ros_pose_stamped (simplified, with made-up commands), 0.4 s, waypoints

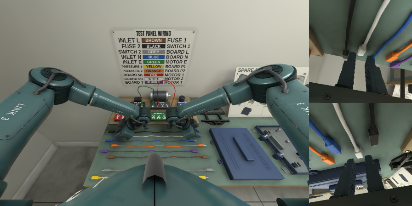R 398 -226 31, 1 -71 -71, 100 1 1, 17. L 396 193 29, -1 71 -71, -100 0 0, 17. Base. Head 0 43. Camera 112 0 517, 73 0 -68, 0 -100 0
right_pose: {position: {x: 0.3978, y: -0.2256, z: 0.0305}, orientation: {x: 0.653, y: 0.654, z: -0.268, w: 0.273}}
right_gripper: {position: 0.0167}
left_pose: {position: {x: 0.3964, y: 0.1933, z: 0.0294}, orientation: {x: -0.654, y: 0.653, z: 0.271, w: 0.268}}
left_gripper: {position: 0.0167}
base: {forward: 0.0000, left: 0.0000, turn_left: 0.000}
head: {pan: 0.001, tilt: 0.752}

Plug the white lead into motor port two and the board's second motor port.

right_pose: {position: {x: 0.3978, y: -0.2276, z: 0.0165}, orientation: {x: 0.650, y: 0.658, z: -0.266, w: 0.271}}
left_pose: {position: {x: 0.3964, y: 0.1973, z: 0.0154}, orientation: {x: -0.653, y: 0.656, z: 0.267, w: 0.268}}
base: {forward: -0.0003, left: 0.0000, turn_left: 0.000}
head: {pan: 0.000, tilt: 0.751}
